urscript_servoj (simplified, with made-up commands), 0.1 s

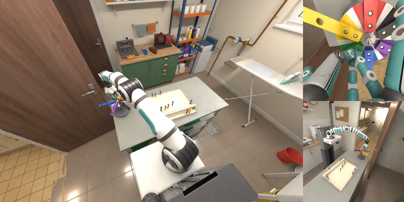R joints -19 64 50 0 66 -101, 741 241 202, 1 1 -100, -50 86 0, 0, tips 0 -6 148, 103 -33 137, 5 3 150, -7 6 148, -103 -33 138. Torso joints 843. Base. Camera 11 158 933, 58 -25 -78, -39 -92 0
servoj([-0.3372, 1.1101, 0.8773, 0.0054, 1.1448, -1.7623])
rq_move(255)
set_thumb([0.000, -0.006, 0.148])
set_index([0.103, -0.033, 0.137])
set_middle([0.005, 0.003, 0.150])
set_ring([-0.007, 0.006, 0.148])
set_little([-0.103, -0.033, 0.138])
set_torso([0.843])
set_base([0.000, 0.000, 0.0000])

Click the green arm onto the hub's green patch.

servoj([-0.3374, 1.1369, 0.8677, 0.0022, 1.1319, -1.7605])
set_thumb([0.000, -0.002, 0.145])
set_index([0.102, -0.033, 0.137])
set_middle([0.001, 0.001, 0.148])
set_ring([-0.002, 0.004, 0.145])
set_little([-0.104, -0.033, 0.137])
set_torso([0.842])
set_base([0.000, 0.000, -0.0001])
